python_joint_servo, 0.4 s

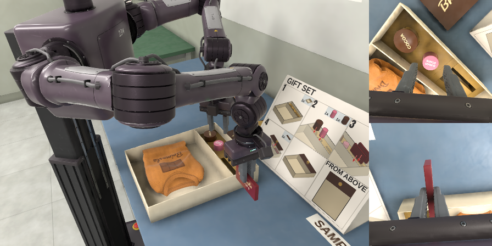R joints 98 25 -111 92 -72 7 31, 495 -96 136, 0 1 -100, -80 -59 0, 10. L joints 96 44 -113 122 -71 -7 63, 376 156 113, 2 -1 -100, 97 -23 2, 43. Torso joints 791. Base. Camera 537 -709 706, -26 80 -54, 96 25 -9
right.servo_j([1.713, 0.429, -1.932, 1.608, -1.258, 0.117, 0.539])
right.gripper.move(0.010)
left.servo_j([1.683, 0.767, -1.978, 2.129, -1.234, -0.125, 1.095])
left.gripper.move(0.043)
torso.move(0.791)
base.move(0.000, 0.000, 0.000)

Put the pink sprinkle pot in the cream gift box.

right.gripper.move(0.008)
left.servo_j([1.787, 0.977, -2.030, 2.212, -1.217, -0.097, 0.706])
